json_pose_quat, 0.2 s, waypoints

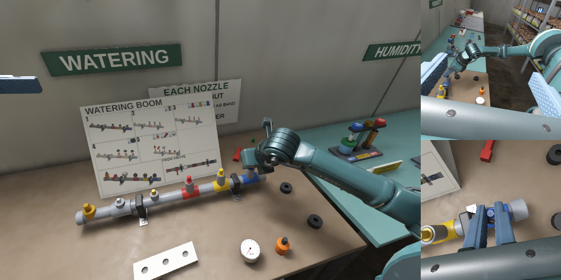R 508 -274 116, 58 -6 -81, -10 -100 0, 11. L 362 141 449, -8 -99 -7, -100 8 0, 110. Base. Camera 112 -24 549, 77 -22 -60, -28 -96 0
{"right": {"position": [0.508, -0.274, 0.116], "rotation": [0.016, 0.950, -0.045, 0.307], "gripper": 0.011}, "left": {"position": [0.362, 0.141, 0.449], "rotation": [0.501, 0.496, -0.537, 0.463], "gripper": 0.110}, "base": [0.000, 0.000, 0.000]}

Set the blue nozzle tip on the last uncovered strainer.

{"right": {"position": [0.508, -0.274, 0.115], "gripper": 0.051}}
